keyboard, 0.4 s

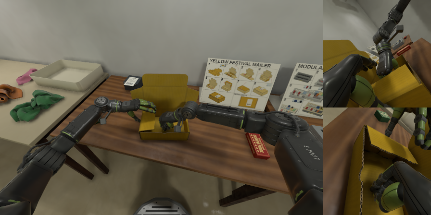R 21 568 395, -2 100 1, -90 -2 44, 0, tips 11 40 119, 22 47 124, 2 47 124, -12 51 122, -28 53 109. L -81 477 414, 68 74 2, -74 68 -2, 96, tips 16 10 123, 21 -104 125, 4 -106 125, -13 -107 122, -28 -104 102. Base. Head 0 45. Camera 584, 0 71 71, 100 0 0

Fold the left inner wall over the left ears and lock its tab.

L> f2 j1 x13 thumb -1 -5 2 index 0 14 0 middle 0 12 0 ring 0 12 0 little 0 9 5
